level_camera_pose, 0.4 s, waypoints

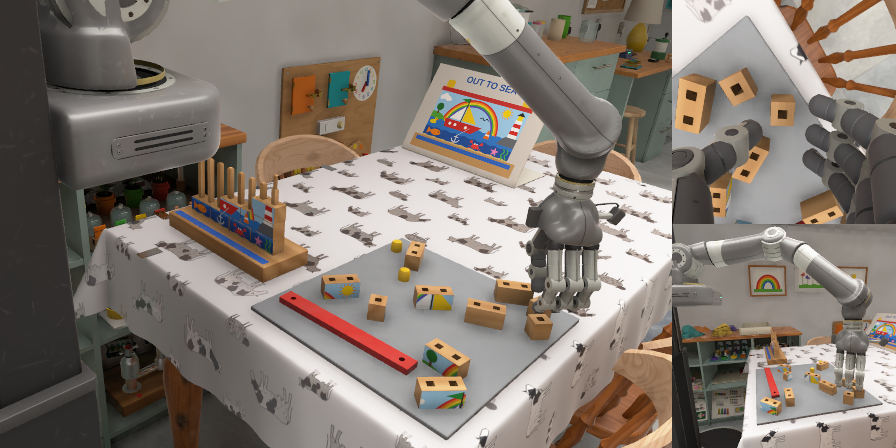R 400 512 880, 1 100 -3, 16 -3 -99, 41, tips 0 -33 175, 30 31 178, 0 31 178, -30 32 178. Base. Camera 612, 3 43 90, 100 -8 0
R600628470501600497516497401041t500500500i500500500m500500500r500500500 B500500500

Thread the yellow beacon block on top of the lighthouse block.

R600641470501600497516497401034t500504499i500496499m500498500r500498500
